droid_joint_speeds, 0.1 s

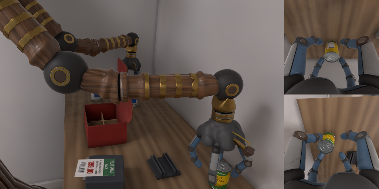R joints 25 38 -10 57 8 -88 -151, 797 -487 77, 11 0 -99, -70 71 -8, 85, tips 0 -52 179, 53 0 179, 0 53 179, -52 0 179. L joints -30 40 64 75 -40 -91 14, 734 344 77, 0 11 -99, -71 -70 -8, 86, tips 0 53 179, 53 0 179, 0 -53 179, -52 0 179. Torso joints 539. Base. Camera 376 -928 532, 31 88 -37, 95 -31 6

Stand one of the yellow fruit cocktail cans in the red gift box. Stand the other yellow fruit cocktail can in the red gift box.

[0.00, 0.00, 0.00, 0.00, 0.00, 0.00, 0.00, 0.60, 0.000, 0.020, 0.000, -0.016, 0.000, 0.000, 0.000, -0.019, 0.000, 0.026, 0.000, 0.000, 0.00, 0.00, 0.00, 0.00, 0.00, 0.00, 0.00, 0.60, 0.000, -0.018, 0.000, -0.016, 0.000, 0.000, 0.000, 0.016, 0.000, 0.019, 0.000, 0.000, 0.000, 0.000, 0.000, 0.00]
